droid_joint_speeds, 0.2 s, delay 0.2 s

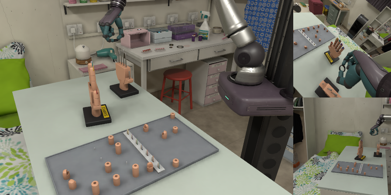R joints 43 38 43 65 7 72 -55, 602 -77 272, -15 5 -99, 69 72 -7, 10, tips 18 28 107, 18 63 108, 6 44 68, -10 41 61, -21 40 55. Torso joints 617. Base. Camera 503 921 528, -3 -89 -46, -100 3 0

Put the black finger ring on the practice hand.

[0.04, 0.29, -0.05, -0.21, -0.11, 0.23, -0.40, 0.93, 0.000, 0.000, 0.000, 0.000, 0.000, 0.000, 0.000, 0.000, 0.000, 0.000, 0.000, 0.000, 0.000, 0.000, 0.000, 0.000, 0.000, 0.000, 0.00]
